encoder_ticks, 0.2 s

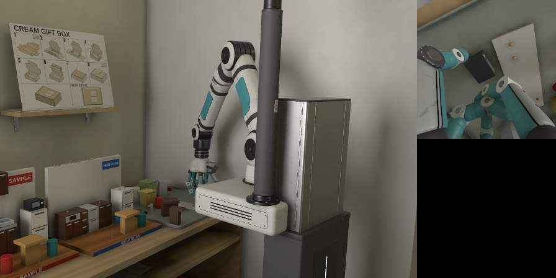R joints 22 29 114 1 37 -46, 507 -181 61, 0 0 -100, 92 39 1, 53, tips 0 -55 147, -14 4 121, 14 20 146, -14 20 147, 20 7 92. Torso joints 636. Base. Camera -687 1110 534, 66 -74 -14, -74 -67 3
2302,2379,3344,2055,2467,1527,53,0,-55,147,-14,4,121,14,20,146,-14,20,147,20,7,92,636,0,0,2048

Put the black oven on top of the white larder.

2298,2390,3341,2045,2459,1561,53,0,-55,147,-16,5,118,14,20,146,-14,20,146,20,7,94,636,0,0,2048
